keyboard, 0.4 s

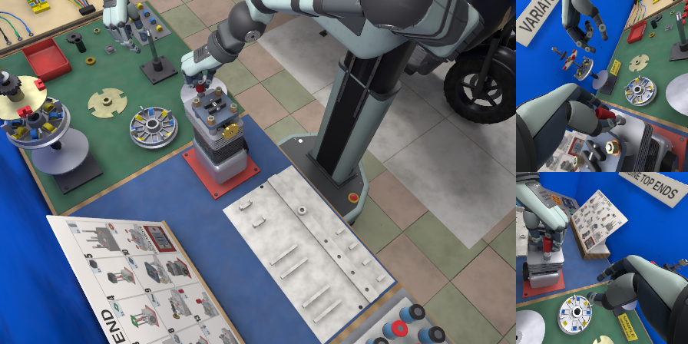R -238 577 637, 33 94 -8, -23 0 -97, 14, tips 12 21 104, 13 58 105, 5 37 62, -9 34 55. L -108 623 564, -5 100 1, 99 4 11, 7, tips 12 -24 104, 13 -51 105, 5 -37 56, -9 -35 50. Base. Camera 880, 3 88 48, 100 -4 0

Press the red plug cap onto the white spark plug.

R> x1 L> f1 x7
